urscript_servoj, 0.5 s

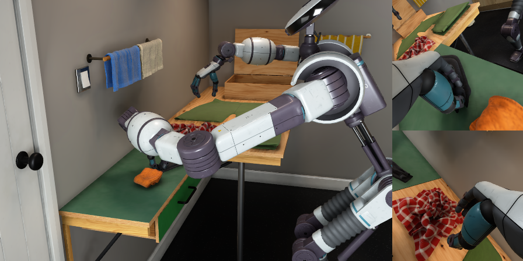R joints 101 84 -65 109 90 -59 0, 675 -465 981, -1 0 -100, 91 42 -1, 60, tips 21 17 153, 30 98 154, 6 98 154. L joints 96 39 -69 86 106 -81 -75, 724 115 802, 1 0 -100, 42 91 0, 25, tips 21 -38 152, 30 -79 154, 6 -87 154. Torso joints 377. Base. Camera 105 1658 1491, 27 -91 -31, -96 -28 -2
servoj([1.7621, 1.4629, -1.1317, 1.9029, 1.5675, -1.0260, -0.0076]) # right
rq_move(126) # right
set_thumb([0.021, 0.017, 0.153]) # right
set_index([0.030, 0.098, 0.154]) # right
set_middle([0.006, 0.098, 0.154]) # right
servoj([1.6717, 0.6800, -1.2112, 1.4923, 1.8419, -1.4098, -1.3027]) # left
rq_move(202) # left
set_thumb([0.021, -0.038, 0.152]) # left
set_index([0.030, -0.079, 0.154]) # left
set_middle([0.006, -0.087, 0.154]) # left
set_torso([0.377])
set_base([0.000, 0.000, 0.0000])

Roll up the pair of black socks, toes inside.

servoj([1.7624, 1.4613, -1.1317, 1.9013, 1.5671, -1.0269, -0.0076]) # right
set_index([0.029, 0.098, 0.154]) # right
servoj([1.6688, 0.6785, -1.2151, 1.4893, 1.8346, -1.4081, -1.3048]) # left
rq_move(255) # left
set_thumb([0.025, -0.072, 0.141]) # left
set_index([0.029, -0.054, 0.146]) # left
set_middle([0.006, -0.071, 0.151]) # left
set_base([0.000, 0.000, 0.0001])
